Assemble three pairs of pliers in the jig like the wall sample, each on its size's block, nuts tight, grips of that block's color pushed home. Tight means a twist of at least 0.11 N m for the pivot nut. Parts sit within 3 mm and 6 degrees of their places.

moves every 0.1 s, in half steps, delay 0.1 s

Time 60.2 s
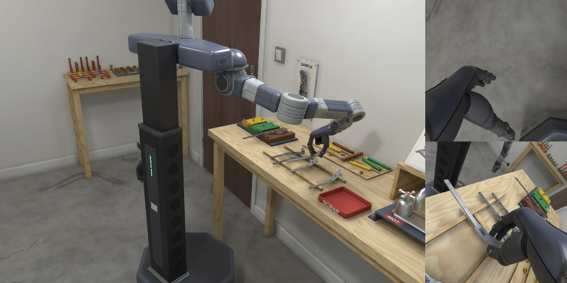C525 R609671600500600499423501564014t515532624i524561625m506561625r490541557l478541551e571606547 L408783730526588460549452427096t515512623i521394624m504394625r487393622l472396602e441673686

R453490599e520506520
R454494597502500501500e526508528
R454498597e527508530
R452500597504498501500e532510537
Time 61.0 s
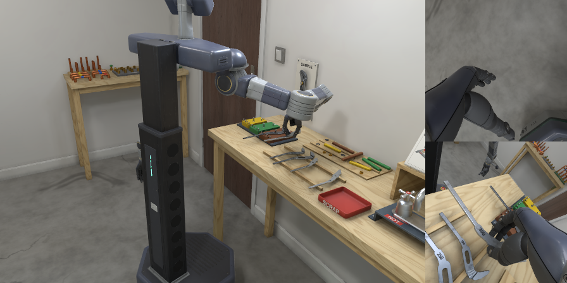C525 R589670647499600500422499563014t515532624i524561625m506561625r490543556l478542551e584609563 L408783730526588460549452427096t515512623i521394624m504394625r487393622l472396602e441673686

R454500597502500501500e535508569
R454504595e532510575
R459512586502500501500e526512573
R469524562e516518558
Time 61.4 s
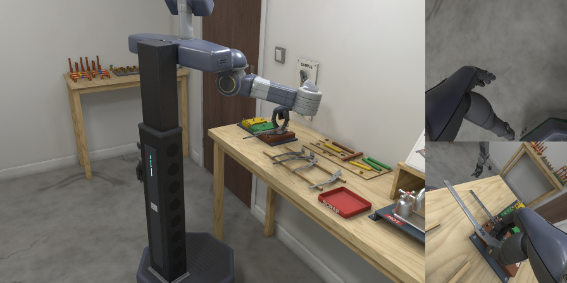C525 R581671665498600500422499562014t515532624i524561625m506561625r490543556l478542551e591611579 L408783730526588460549452427096t515512623i521394624m504394625r487393622l472396602e441673685

R483532535502500501500e506520533
R493520513e501512513
hold
hold
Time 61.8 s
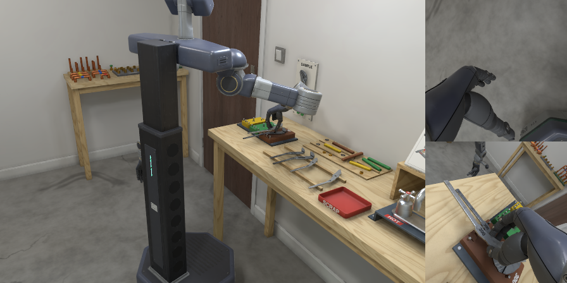C525 R578676673498600501422498562014t515532624i524561625m506561625r490543556l478542551e592613583 L408783730526588460549452427096t515512623i521394624m504394625r487393622l472396602e441673686

R499498498
R499500498
R499506496505498495500
R500512494510498492500
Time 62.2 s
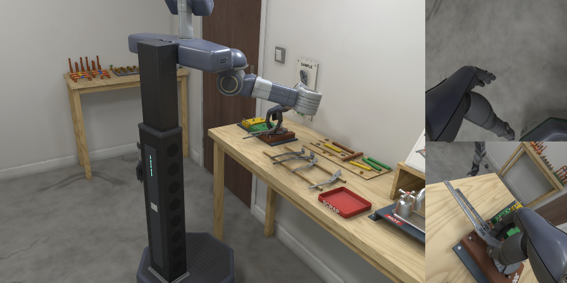C525 R578676672498600501422498562014t515532624i524561625m506561625r490543556l478542551e591614583 L408783730526588460549452427096t515512623i521394624m504394625r487393622l472396602e441673686

R500514494508498494500
R499514498
R498514499
R498514499501500498500t500513496i499494498m500493497
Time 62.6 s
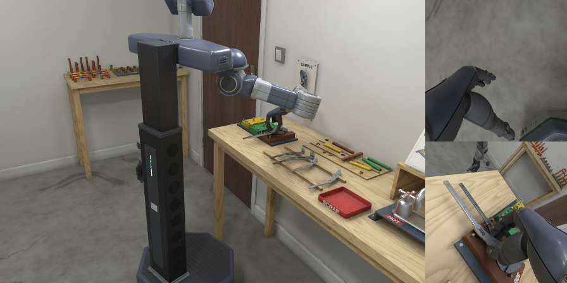C525 R578680672502600506421498561014t515532624i524561625m506561625r490543556l478542551e590616581 L408783730526588460549452427096t515512623i521394624m504394625r487393622l472396602e441673686

R498510499t500504499i500498500m500498500
R499504498t500499500i500501500m500501500
Rt500498500i500502500m500503500
Rt500497500i500504500m500504500
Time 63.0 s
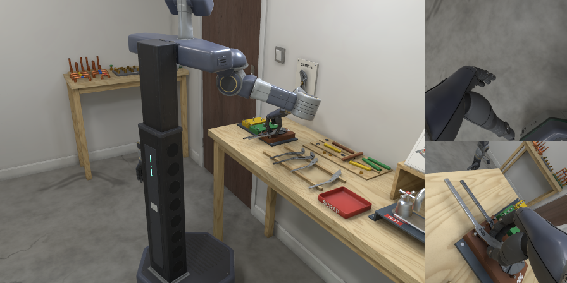C525 R578681672503600506421498561017t515530625i524562625m506561625r490543556l478542551e590617581 L408783730526588460549452427096t515512623i521394624m504394625r487393622l472396602e441673686

hold
Ri500503500m500503501
hold
Ri500502500m500502501
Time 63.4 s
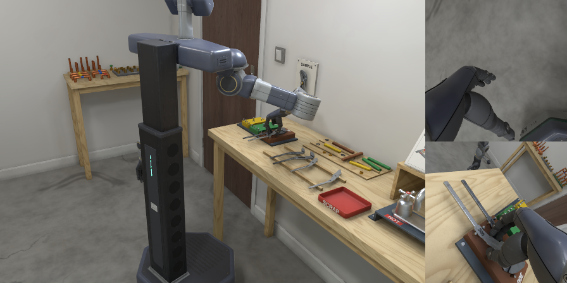C525 R578682672503600506421498561023t515527625i524565625m506564625r490543556l478542551e590617581 L408783730526588460549452427096t515512623i521394624m504394625r487393622l472396602e441673686

Rm500503501
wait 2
R498470499t500498500i500504501m500506501r500499504l500499503e504482499
R502444492500502500500i500505501e505466489
R518442461500512500500t500499500i500502500m500502500r500498507l501498506e492466459
R533458428498524501500m500499500l500499503e473474421
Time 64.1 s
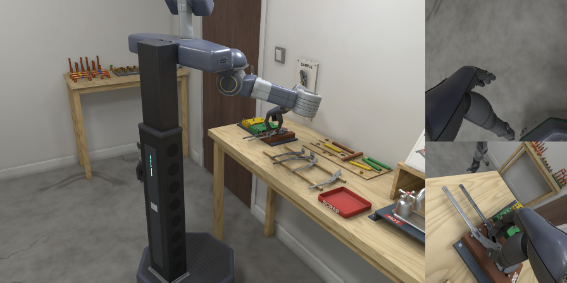C525 R579673669503600506423499564029t515526625i524569626m506570626r490542560l478540554e590612576 L408783730526588460549452427096t515512623i521394624m504394625r487393622l472396602e441673686

R542478410497546503500i500499500r500500503e454482399
R545494406497566503500r500500502l500500502e438484391
R545502406497574503500m500499499r500500502e428480396
R542506410497574505500e425480410
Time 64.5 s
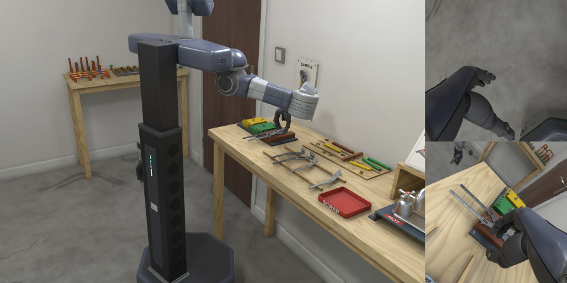C525 R588670651502600503452499588028t515526625i524568626m506569626r490541564l478540557e577607554 L408783730526588460549452427096t515512623i521394624m504394625r487393622l472396602e441673685

R541518414497562505500l500500502e430490430
R537532421497548503500r500499501e439502449
R527542445498528501500l501500501
R514542471
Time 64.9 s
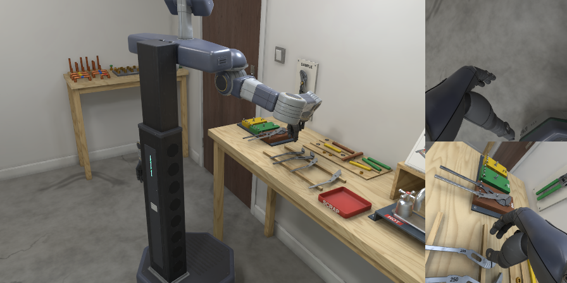C525 R596675633500600500493500600027t515526625i524568626m506568625r490540566l478540559e564608542 L408783730526588460549452427096t515512623i521394624m504394625r487393622l472396602e441673686

R503528488
hold
hold
hold
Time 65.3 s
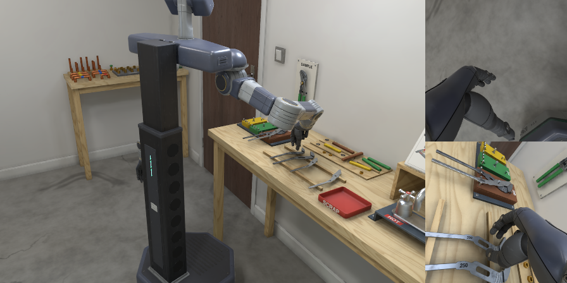C525 R597680631499600500494500600027t515526625i524568626m506568625r490540566l479540559e563610542 L408783730526588460549452427096t515512623i521394624m504394625r487393622l472396602e441673686

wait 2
R498502499
R490516499501500498500
R484532500
R485538500e496518501
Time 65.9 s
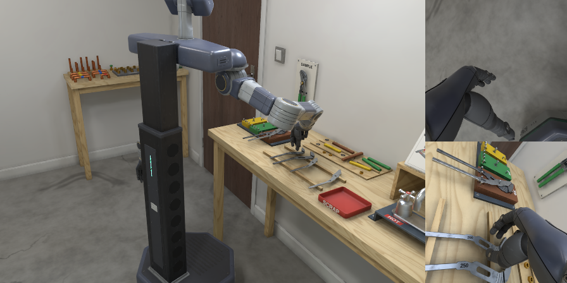C525 R596683631500600500494500600027t515526625i524568626m506568625r490540566l479540559e562612542 L408783730526588460549452427096t515512623i521394624m504394625r487393622l472396602e441673686

R494536498e499518504
R498520499e499510502
Rm500501501e500502500
R501504498m500503502
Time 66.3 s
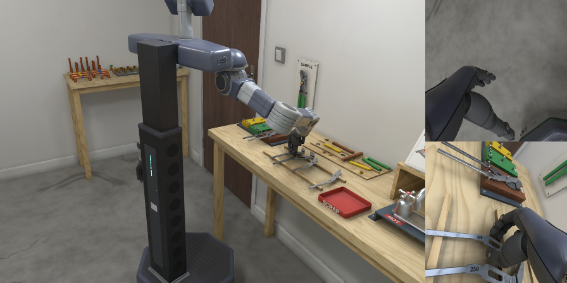C525 R595688631500600500494500600026t515526625i524568626m506566624r490540566l479540559e562614542 L408783730526588460549452427096t515512623i521394624m504394625r487393622l472396602e441673686

Rt500505500i500494500m500499502
Rm500498502
Rt500506500i500493500m500497501
R502500499t500500499i500493500m500495500
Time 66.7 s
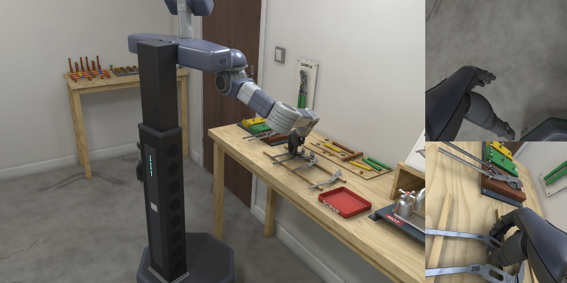C525 R595689631500600500494500600018t515530625i524563626m506563625r490540566l479540559e562615542 L408783730526588460549452427096t515512623i521394624m504394625r487393622l472396602e441673686

Rt500499500i500495500m500495500
Rt500503499i499497499m500499500
Rt501511498i499497498m500499499r500500499
Rt502518495i499495497m499497497r500500497l500500497
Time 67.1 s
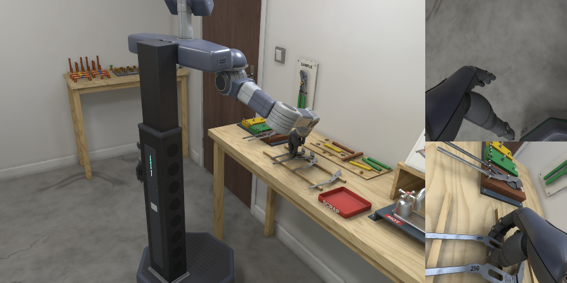C525 R595689631500600500494500600017t515529625i524560626m507561625r490540566l479540559e562615542 L408783730526588460549452427096t515512623i521394624m504394625r487393622l472396602e441673686

Rt502521494i499492497m499494497
Rt502513496i499493498m499495498r500500497
Rr500500497l501500498
Rl501501498
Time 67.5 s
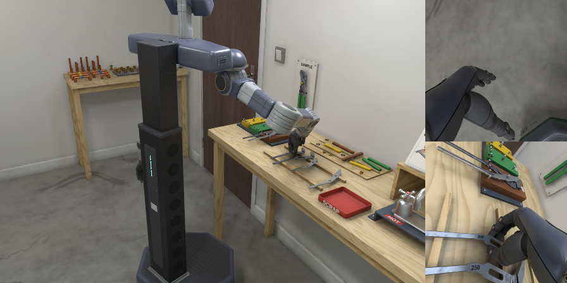C525 R595689631500600500494500600015t515531624i524561626m506562625r490540562l479540556e562615542 L408783730526588460549452427096t515512623i521394624m504394625r487393622l472396602e441673686

Rr500500497l501501498
Rr500500497l500500498
hold
R498494499t501512497r500501498l500500498
R498470499
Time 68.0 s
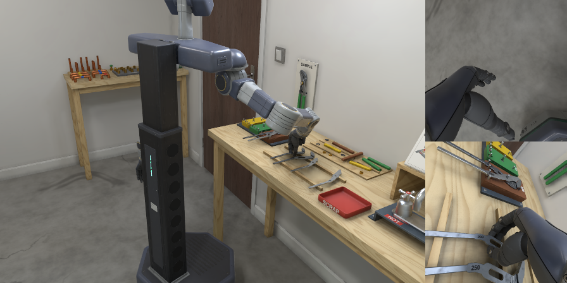C525 R595689631500600500494500600015t515531624i524561626m506562625r491540558l479540553e562614542 L408783730526588460549452427096t515512623i521394624m504394625r487393622l472396602e441673686

R497444503
R486428523r499501499l500501499e516452502
R475426547t502514496i498492498m500494498
R465442571t502516495i498492497m500493497r499501499
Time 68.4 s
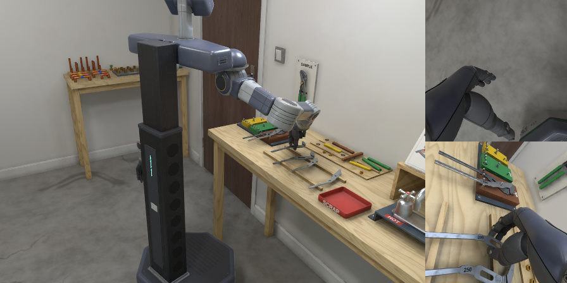C525 R594677634500600500494500600015t515531624i524560626m506562625r490541557l479541552e565606543 L408783730526588460549452427096t515512623i521394624m504394625r487393622l472396602e441673686

R459464586t502518495i498491497r500501499l500501499e558470546
R455480592e565472559
R455490592r500501499e566478571
R455496594502500501500r500501499e563484581
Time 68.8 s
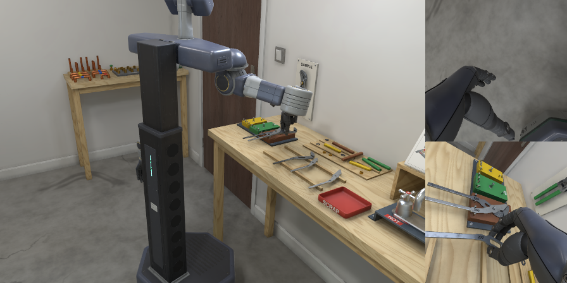C525 R585670653500600500494500600015t515531625i524560626m506561625r490542556l478542551e579600555 L408783730526588460549452427096t515512623i521394624m504394625r487393622l472396602e441673686

R455498594e561488591
R455498594
R455498594
R455498594
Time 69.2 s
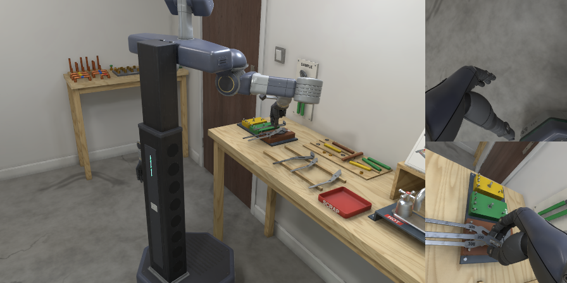C525 R576670674500600500493500600015t515531625i524560626m506561625r490543556l478542551e591599577 L408783730526588460549452427096t515512623i521394624m504394625r487393622l472396602e441673685

R455498592e527516602
R455498592e518512604 Le499498502
R455498592502500499500e509514608
R455498594e502514604 Le503504497
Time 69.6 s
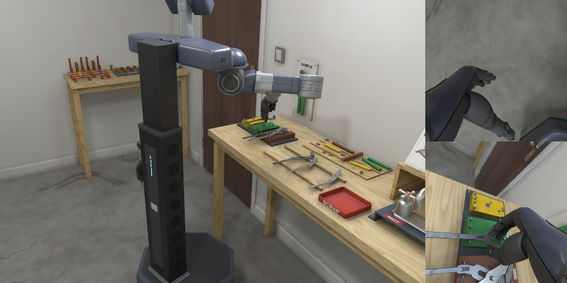C525 R567670695500600500494500600015t514531625i524560626m506561625r490543556l478542551e596602600 L408783730526588460549452427096t515512623i521394624m504394625r487393622l472396602e440672686

R457498592e493514606
R458506588e487516598
R461514579e481516588
R471528554e481522563
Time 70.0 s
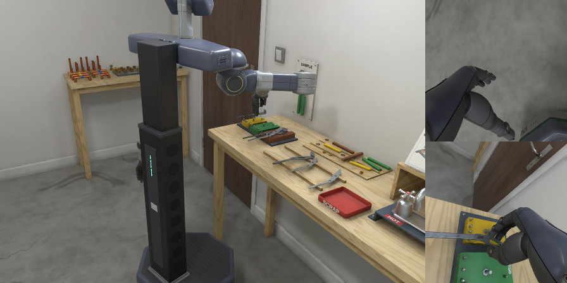C525 R558671715501600501493499600015t514532625i524560626m506561625r490543556l478542551e593605622 L408783730526588460549452427096t515512623i521394624m504394625r487393622l472396602e441673686

R486532529e487524534
R496522509e495514511
hold
R501498496502500501500
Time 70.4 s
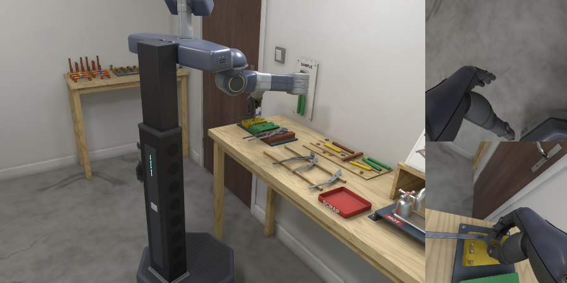C525 R555677722501600501494499600015t514532625i524560626m506561625r490543556l478542551e591608626 L408783730526588460549452427096t515512623i521394624m504394625r487393622l472396602e441673686

hold
R499500498502502501500
R497506495502506499500
R497512495501510496500
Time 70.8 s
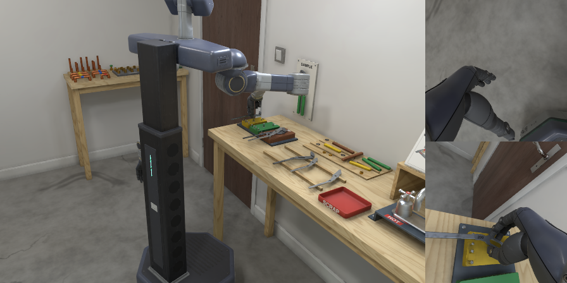C525 R555677721501600502496498600015t514532625i524560626m506561625r490543556l478542551e591609626 L408783730526588460549452427096t515512623i521394624m504394625r487393622l472396602e441673686

R497516495501508498500
R497516497
R499516498
R499516498t502513496i499493498m500494498
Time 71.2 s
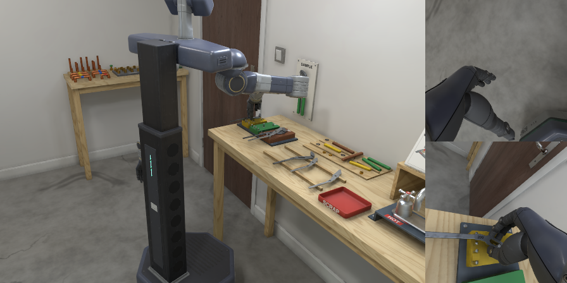C525 R554681721502600502499498600015t514532625i524560626m506561625r490543556l478542551e591612626 L408783730526588460549452427096t515512623i521394624m504394625r487393622l472396602e441673686

R501510498t501505499i500498499m500498499
Rt500499500i500501500m500501500
Rt500498500i500502500m500502500
Rt500496500i500503500m500503500
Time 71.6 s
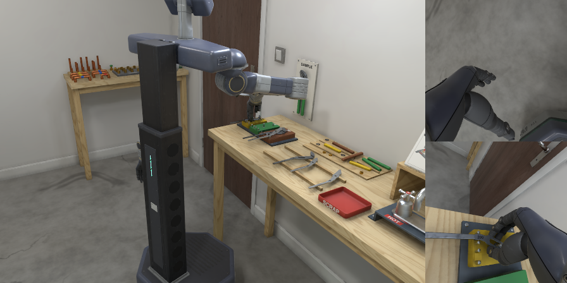C525 R554682721502600502499498600017t515531625i524562626m507563625r490543556l478542551e591613626 L408783730526588460549452427096t515512623i521394624m504394625r487393622l472396602e441673686

hold
Rt500496500
Rm500500499
Rt500496501m500499500
Rt500496501
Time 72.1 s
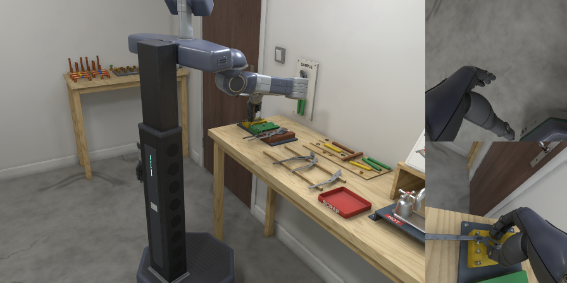C525 R554682721502600502499498600022t515528624i524565626m507565625r490543556l478542551e591613626 L408783730526588460549452427096t515512623i521394624m504394625r487393622l472396602e441673686

Rt500496501
Rt500495501
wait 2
R500472494e504478499
R503446488e511458489
R518440461500498500500t500501500i499501500r500500503l500498503
R533454428500494500500t500503500m500501500r500499503l500499503
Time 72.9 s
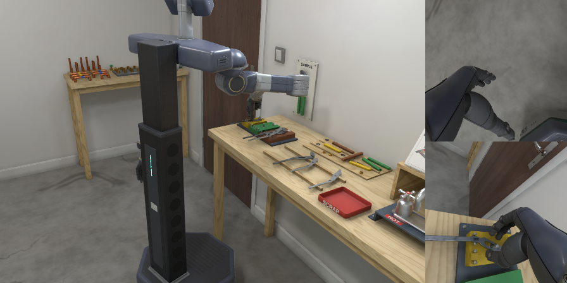C525 R555675720502600502499498600026t514524625i524565626m507565625r490543556l478542551e593606623 L408783730526588460549452428096t515512623i521394624m504394625r487393622l472396602e441673686

R543472408500488500500t500504499r500498507l501498506
R546490403500484500500r500499504l500499504e514476394
R547498401499480502500l500500503e506472392
R547500401499478502500r500500502l500500502 Le502502499
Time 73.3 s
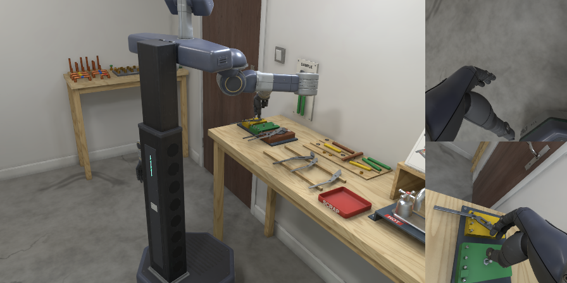C525 R564670700502600503489498599022t515528624i523565626m507565625r490541562l478540556e596601599 L408783730526588460549452427096t515512623i521394624m504394625r487393622l472396602e441673686

R546500403498478499500
R548500403498476499500r500500502
R547500401498474501500r500500502l501500501
R547498401498472499500
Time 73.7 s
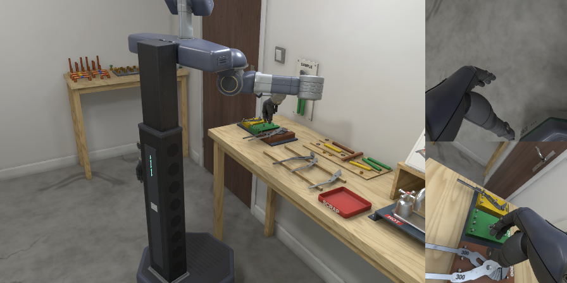C525 R576670676501600502471498596022t515528624i523565626m507565625r490541564l478540558e591603575 L408783730526588460549452427096t515512623i521394624m504394625r487393622l472396602e441673686

R546500403498472499500
R546500403498472499500r500499501l500499501e461522436
R546500403498472499500e463514445
R546500403498472499500e468506456
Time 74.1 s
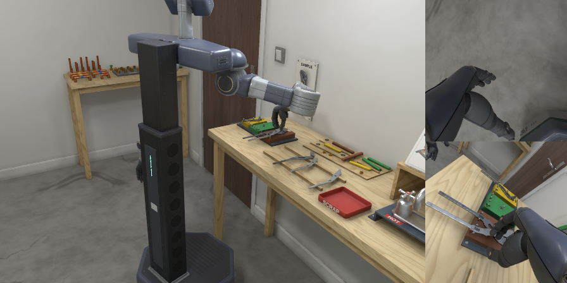C525 R585670657500600502454499589022t515528624i523566626m507565625r490540565l479539559e581608559 L408783730526588460549452427096t515512623i521394624m504394625r487393622l472396602e441673686

R546500403498472501500e472502464
R549500401498472499500e477498471
R549500401498474499500e479498476
R546500403496476499500e486496484
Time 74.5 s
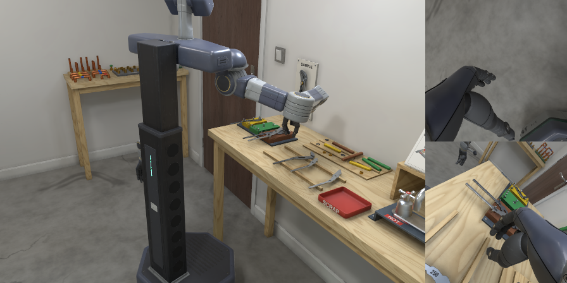C525 R595670636500600502437498578022t515528624i523566626m507565625r490540566l479539560e575608552 L408783730526588460549452427096t515512623i521394624m504394625r487393622l472396602e441673686

R546502403496478499500e489492487
R546506403496480499500e490494489
R543520408498484499500e495498495
R538534417498486499500
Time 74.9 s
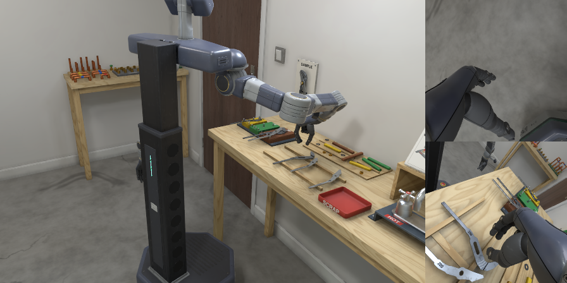C525 R605671615500600501426499567022t515528624i523566626m507565625r490540566l479539560e572608549 L408783730526588460549452427096t515512623i521394624m504394625r487393622l472396602e441673686

R527542443
R513542473
R503526490
R499508498
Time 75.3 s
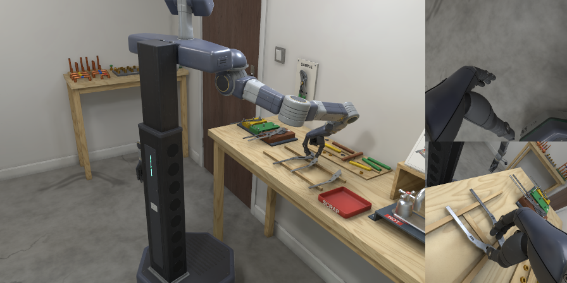C525 R610680605499600501423499564022t515528624i523566626m507565625r490540566l479539560e572612550 L408783730526588460549452427096t515512623i521394624m504394625r487393622l472396602e441673686

hold
hold
hold
R498502499
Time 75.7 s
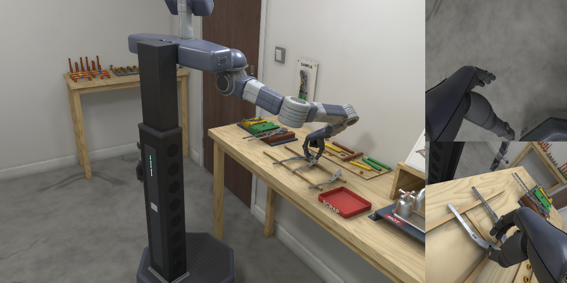C525 R610681605500600500423500564022t515528624i523566626m507565625r490540566l479539560e572612550 L408783730526588460549452427096t515512623i521394624m504394625r487393622l472396602e441673686

R493516494
R486532490
R488536491e494514498
R495534497e501510504
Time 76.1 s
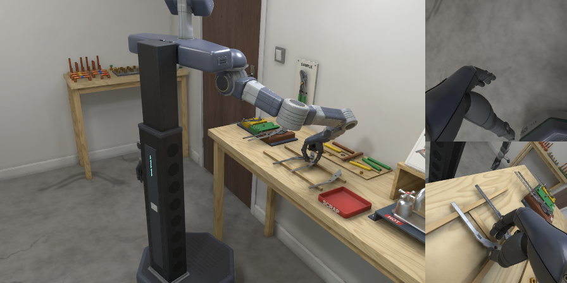C525 R608686603500600500423500564022t515528624i523566626m507565625r490540566l479539560e571614549 L408783730526588460549452427096t515512623i521394624m504394625r487393622l472396602e441673686

R498520499
hold
hold
Rt500504500i500494500m500495500
hold
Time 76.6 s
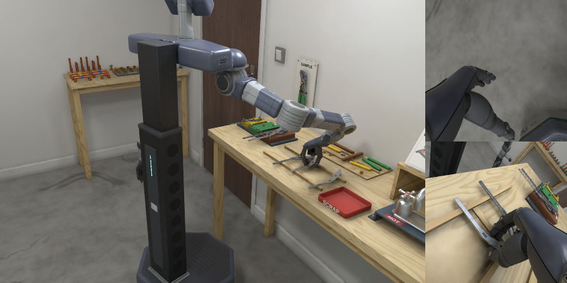C525 R608689603500600500423500564022t515528624i523565626m507565625r490540566l479539560e571615550 L408783730526588460549452427096t515512623i521394624m504394625r487393622l472396602e441673686

Rt500504500i500493499m500495500
Rt500504500i500493499m500494500
Rt500504500i500494500m500494500
Rt501500500i500499500m500499500
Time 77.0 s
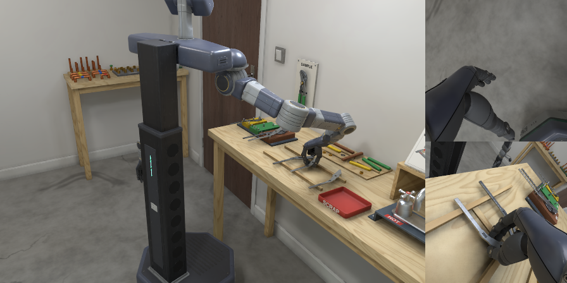C525 R608689603500600500423500564012t515532625i524558626m507559626r490540566l479539560e571615550 L408783730526588460549452427096t515512623i521394624m504394625r487393622l472396602e441673686

Rt501507498i499498499m499498498l500500499
Rt502514495i499495497m499495496r500500497l501500497
Rt502519494i499492497m499492496
Rt502517495i499492497r500500497
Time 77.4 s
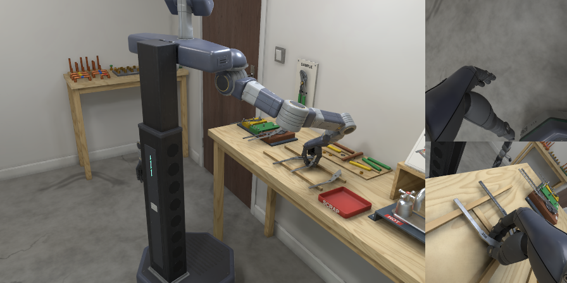C525 R608689603500600500423500564010t515533624i524558625m506559625r490540564l479539558e571615550 L408783730526588460549452427096t515512623i521394624m504394625r487393622l472396602e441673686

Rt501516495i498491497m500492497r500500497l501501497
hold
Rr500500497
Rr500500497l500500498
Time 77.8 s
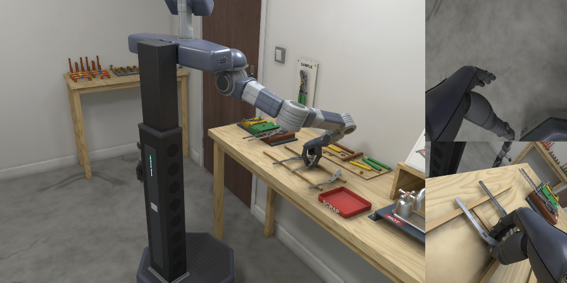C525 R608689603500600500423500564009t515534624i523558625m507558625r490540561l479540555e571615550 L408783730526588460549452427096t515512623i521394624m504394625r487393622l472396602e441673686

hold
R498494499
R498470501r499501498l500501498
R497442505
